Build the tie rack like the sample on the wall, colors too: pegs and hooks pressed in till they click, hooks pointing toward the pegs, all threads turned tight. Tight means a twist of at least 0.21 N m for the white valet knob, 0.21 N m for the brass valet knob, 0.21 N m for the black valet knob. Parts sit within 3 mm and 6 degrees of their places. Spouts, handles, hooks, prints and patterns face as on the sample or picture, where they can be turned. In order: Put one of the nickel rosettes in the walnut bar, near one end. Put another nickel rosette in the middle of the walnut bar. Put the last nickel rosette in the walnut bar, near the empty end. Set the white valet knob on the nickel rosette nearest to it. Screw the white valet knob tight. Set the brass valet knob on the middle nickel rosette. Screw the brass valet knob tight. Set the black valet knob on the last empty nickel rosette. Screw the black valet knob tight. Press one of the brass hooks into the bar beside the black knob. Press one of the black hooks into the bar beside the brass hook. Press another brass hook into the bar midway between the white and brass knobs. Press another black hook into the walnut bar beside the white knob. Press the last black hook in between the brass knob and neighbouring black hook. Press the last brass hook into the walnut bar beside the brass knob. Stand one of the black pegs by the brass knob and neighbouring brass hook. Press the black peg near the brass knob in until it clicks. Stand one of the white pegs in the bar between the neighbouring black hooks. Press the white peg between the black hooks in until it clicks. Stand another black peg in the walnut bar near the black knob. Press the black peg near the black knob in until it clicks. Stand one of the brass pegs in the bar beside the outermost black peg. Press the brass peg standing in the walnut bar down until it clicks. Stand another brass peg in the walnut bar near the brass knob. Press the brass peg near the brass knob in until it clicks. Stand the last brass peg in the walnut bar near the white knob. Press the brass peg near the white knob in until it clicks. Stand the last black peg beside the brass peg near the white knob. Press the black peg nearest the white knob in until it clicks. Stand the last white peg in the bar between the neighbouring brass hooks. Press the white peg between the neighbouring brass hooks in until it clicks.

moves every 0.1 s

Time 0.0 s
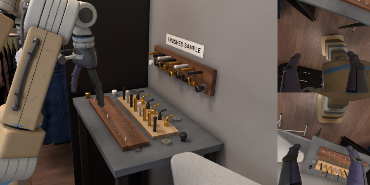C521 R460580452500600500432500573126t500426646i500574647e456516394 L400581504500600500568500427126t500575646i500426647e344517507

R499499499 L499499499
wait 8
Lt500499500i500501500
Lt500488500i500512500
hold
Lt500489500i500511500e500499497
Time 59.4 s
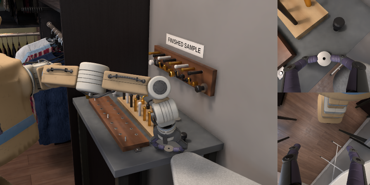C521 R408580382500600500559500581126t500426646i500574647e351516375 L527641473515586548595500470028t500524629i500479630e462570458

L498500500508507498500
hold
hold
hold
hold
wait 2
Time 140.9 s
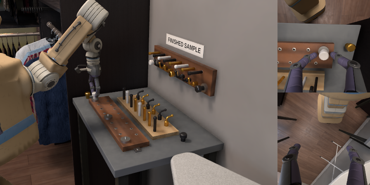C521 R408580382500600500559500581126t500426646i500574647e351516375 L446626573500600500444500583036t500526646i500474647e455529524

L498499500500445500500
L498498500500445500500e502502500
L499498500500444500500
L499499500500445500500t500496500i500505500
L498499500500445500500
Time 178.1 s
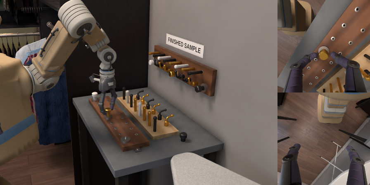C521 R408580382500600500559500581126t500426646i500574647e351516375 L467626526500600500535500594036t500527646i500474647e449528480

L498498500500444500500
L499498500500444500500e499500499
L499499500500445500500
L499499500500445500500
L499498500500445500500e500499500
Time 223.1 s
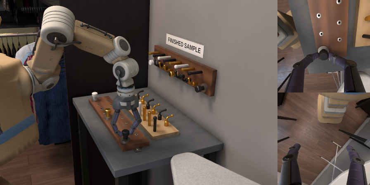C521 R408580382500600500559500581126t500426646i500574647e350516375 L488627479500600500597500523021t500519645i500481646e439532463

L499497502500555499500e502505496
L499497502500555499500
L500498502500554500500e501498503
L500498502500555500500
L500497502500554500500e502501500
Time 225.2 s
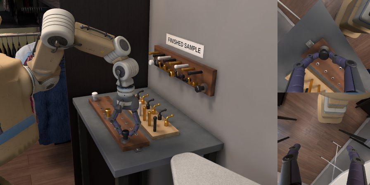C521 R408580382500600500559500581126t500426646i500574647e351516375 L488627479500600500403500523021t500519645i500482646e439533462

L499497499500497499500t500501500i500501500
L499497499500493499500t500502500i500498500
L499497500500487500500t500504500i500496500
L499498500500472500500t500505500i500494500
L499499500500457500500t500505500i500494500e501494507
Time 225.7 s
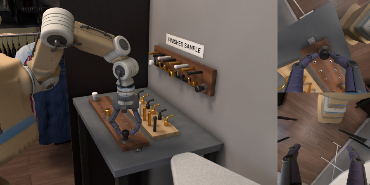C521 R408580382500600500559500581126t500426646i500574647e351516375 L488626479500600500400500490032t500525646i500477646e439532462

L498499500500450500500t500502500i500496500
L498498501500449500500
L499498500500447499500
L499499500500448499500e500495507
L499499500500450500500
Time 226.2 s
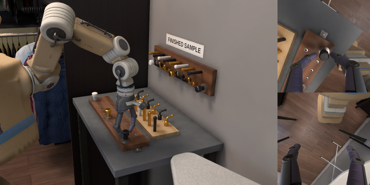C521 R408580382500600500559500581126t500426646i500574647e351516375 L488626479500600500452500412036t500527646i500474646e438529466

L499498500500450500500
L499498500500449499500e500496507
L498498500500447499500
L498498500500449500500
L499499501500448500500e503501500
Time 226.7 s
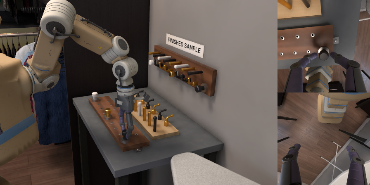C521 R408580382500600500559500581126t500426646i500574647e351516375 L488626479500600500545500411036t500527646i500474646e438527470

L499499500500449500500
L499499500500449500500
L499498500500448500500e501502499
L499498500500448500500
L499499500500448500500
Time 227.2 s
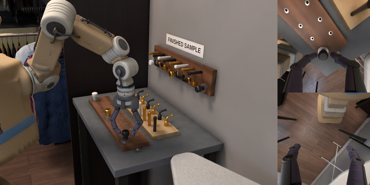C521 R408580382500600500559500581126t500426646i500574647e351517375 L488626479500600500599500486036t500527646i500474646e438527470

L498499500500448500500e502501498
L498498501500449500500
L499498500500448500500
L499499500500448500500e501502499
L499499500501449500500
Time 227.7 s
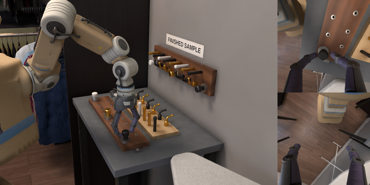C521 R408580382500600500559500581126t500426646i500574647e351516375 L488627479500600500567500574036t500527646i500474646e438527470

L499498500500448500500e502502498
L499498500500449500500
L499499501500449500500
L499499500500448500500t500496500i500504500e501501501
L499498500500448499500
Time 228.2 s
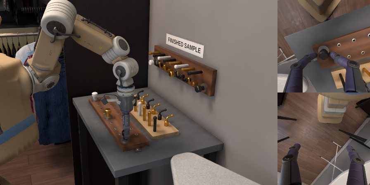C521 R408580382500600500559500581126t500426646i500574647e351516375 L488627479500600500477500597032t500525646i500476646e438527470

L499498500500452500500t500496500i500504500
L498498500500472500500t500496500i500504500
L498499500500493500500t500496500i500504500
L499499500500507500500t500498500i500504500
L499499500500516500500t500497499i500504499
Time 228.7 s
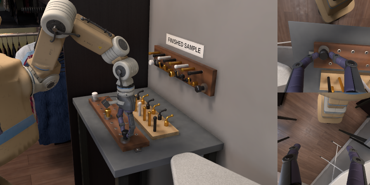C521 R408580382500600500559500581126t500426646i500574647e351517375 L488626479500600500452500588025t500521646i500480647e438526471

L499499500500532500500t500489496i500516494
L499499500500547500500t500481492i500527488
L499498501500554500500t500479491i500530486
L499498501500555500500t500479491i500530486e502504494
L499498500500554500500
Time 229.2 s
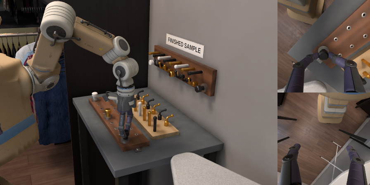C521 R408580382500600500559500581126t500426646i500574647e351516375 L488627479500600500540500592021t500519645i500481646e438528467

L499498500500556500500
L499498501500554500500
L499498501500554500500
L499498501500554500500e502505496
L499498501500554500500
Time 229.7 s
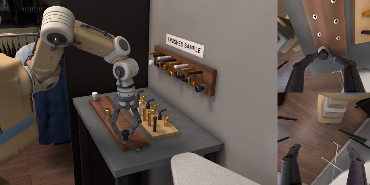C521 R408580382500600500559500581126t500426646i500574647e351516375 L488627479500600500599500514021t500518645i500481646e439532463

L499498501500555500500
L499498501500556500500
L499498501500555500500e501499502
L500498501500554500500
L500498502499556500500e502501500
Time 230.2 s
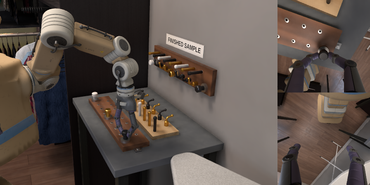C521 R408580382500600500559500581126t500426646i500574647e351516375 L488627479500600500562500422021t500518645i500481646e439533462

L500498501500556500500e501498503
L500498501500555500500
L500497501499554500500e502502499
L500498501499554500500e501498503
L500498501500554499500
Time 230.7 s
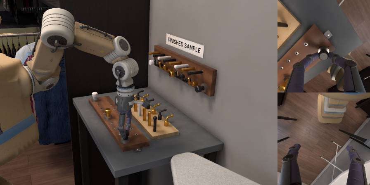C521 R408580382500600500559500581126t500426646i500574647e351516375 L487627479500600500465500406021t500519645i500481646e439533462

L500497501500554499500e501502499
L501497501500556500500e501497504
L501498500500555500500
L500498500499555500500e502502499
L500497500500556500500e502500501
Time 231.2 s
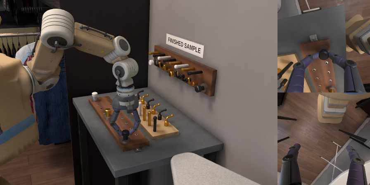C521 R408580382500600500559500581126t500426646i500574647e351516375 L488627479500600500401500483021t500519645i500482646e439533462

L500497500500551500500
L500497500500533500500
hold
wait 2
Lt500489496i500516494
L499497500500497499500t500501500i500501500
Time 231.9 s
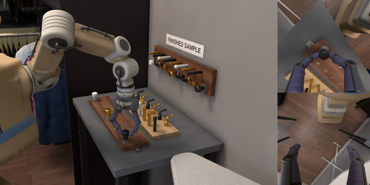C521 R408580382500600500559500581126t500426646i500574647e351516375 L488627479500600500402500522021t500519646i500482646e439534461

L499498500500493499500t500502500i500498500
L499498500500487500500t500504500i500496500
L499498500499472500500t500505500i500494500
L499499500500456500500t500505500i500494500e500494507
L498499500500449500500t500503500i500496500
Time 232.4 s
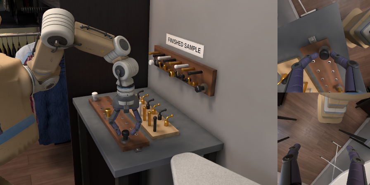C521 R408580382500600500559500581126t500426646i500574647e351516375 L488627479500600500402500480034t500526646i500476646e439532463

L498498500500447500500t500501500
L499498500500448500500
L499498500500446499500e500495507
L499499500500446499500
L499499501500447500500
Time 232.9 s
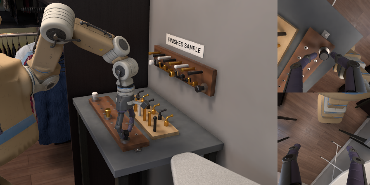C521 R408580382500600500559500581126t500426646i500574647e351516375 L488626479500600500465500406037t500527646i500474646e438529466

L499498501500447500500e501495508
L499498500500447500500
L498498500500447500500
L499498500501446500500
L499499500501447500500
